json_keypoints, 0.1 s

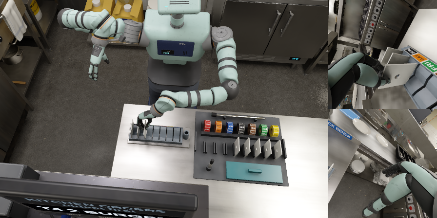R 397 -301 363, 0 0 -100, 92 -39 0, 81, tips 13 -10 103, 18 89 104, 3 90 105. L 528 -118 114, 38 -3 -93, 0 100 -3, 0, tips 12 -34 105, 20 -46 105, 5 -46 105. Base. Camera 1071 10 1249, -50 -4 -87, -8 100 0
{"right": {"points": [396.9, -301.0, 482.5, 350.2, -281.6, 362.6, 443.0, -320.4, 362.4], "thumb": [12.6, -10.4, 103.3], "index": [17.8, 89.0, 104.3], "middle": [3.4, 89.6, 105.3]}, "left": {"points": [482.5, -115.2, 225.5, 527.7, -108.2, 114.1, 527.6, -128.2, 114.6], "thumb": [12.4, -34.2, 104.6], "index": [20.0, -45.9, 105.5], "middle": [5.3, -46.2, 105.2]}, "base": [0.0, 0.0, 0.000]}

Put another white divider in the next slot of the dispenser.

{"right": {"points": [396.9, -300.9, 482.5, 350.2, -281.5, 362.6, 443.0, -320.3, 362.4]}, "left": {"points": [476.7, -115.4, 221.6, 525.2, -108.4, 111.6, 525.2, -128.4, 112.1], "thumb": [14.6, -48.0, 99.3], "index": [18.4, -39.0, 102.8], "middle": [4.8, -40.2, 102.2]}, "base": [0.0, 0.1, 0.000]}
